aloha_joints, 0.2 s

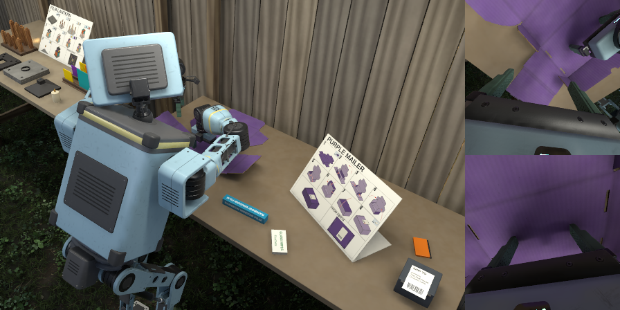R joints 116 -1 -103 67 92 -76 69, 539 52 15, 1 0 -100, -1 -100 0, 104. L joints 124 38 -90 80 99 -91 -14, 585 226 155, -5 -10 -99, -83 -55 10, 110. Torso joints 371. Base. Camera -785 -965 1324, 66 42 -62, 57 -82 4
[2.166, 0.657, -1.575, 1.398, 1.733, -1.596, -0.237, 1.00, 2.025, -0.026, -1.805, 1.162, 1.602, -1.331, 1.207, 0.94, 0.371, 0.000, 0.000, 0.000]

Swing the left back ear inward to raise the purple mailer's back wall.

[2.148, 0.562, -1.593, 1.285, 1.680, -1.591, -0.517, 1.00, 2.002, -0.028, -1.816, 1.150, 1.595, -1.315, 1.195, 0.95, 0.371, 0.000, 0.000, 0.000]
